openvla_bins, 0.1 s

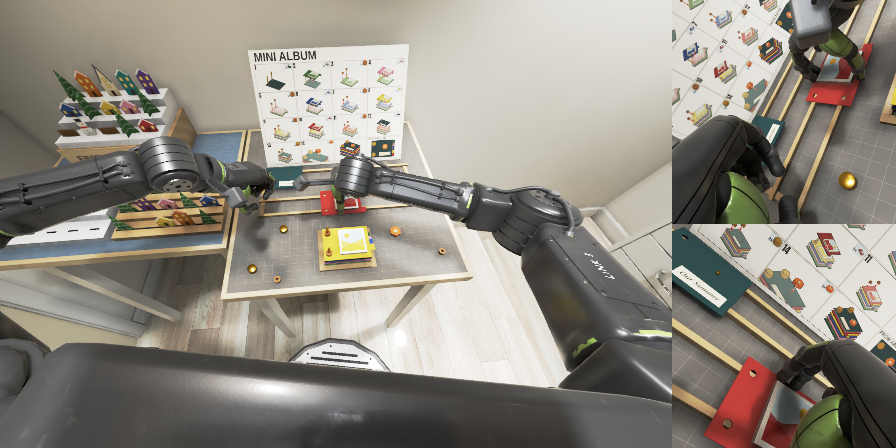R 9 -69 672, 0 53 85, -10 -84 53, 67, tips 15 6 125, 24 87 126, 6 88 125, -10 40 66, -21 39 59. L -174 -46 568, 0 55 84, -54 70 -46, 9, tips 18 -30 106, 18 -64 108, 6 -43 74, -10 -40 66, -21 -39 60. Base. Head 5 57. Camera 548, 0 -55 -84

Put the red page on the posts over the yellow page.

128 128 128 128 128 128 127 128 130 128 128 127 128 128 127 128 128 128 128 128 128 128 128 128 128 128 128 128 23 128 128 128 128 128 128 128 128 128 128 128 128 128 128 128 128 128 128 128 128
